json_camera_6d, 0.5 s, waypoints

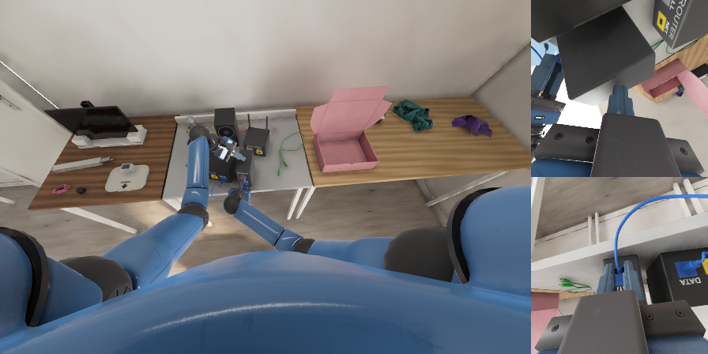R -111 64 901, 6 -19 98, -100 -7 5, 16. L -110 -90 835, 65 32 69, 48 -88 -4, 0. Base. Camera 860, 0 -49 -87
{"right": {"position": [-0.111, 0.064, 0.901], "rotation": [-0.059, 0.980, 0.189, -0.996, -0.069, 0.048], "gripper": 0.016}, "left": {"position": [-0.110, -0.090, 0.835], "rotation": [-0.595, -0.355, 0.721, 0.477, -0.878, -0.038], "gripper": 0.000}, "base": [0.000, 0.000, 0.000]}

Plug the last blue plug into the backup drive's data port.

{"right": {"position": [-0.109, 0.048, 0.910], "rotation": [-0.061, 0.979, 0.196, -0.996, -0.072, 0.051], "gripper": 0.000}, "left": {"position": [-0.109, -0.084, 0.842], "rotation": [-0.598, -0.347, 0.723, 0.480, -0.877, -0.024], "gripper": 0.000}, "base": [0.000, 0.000, 0.000]}
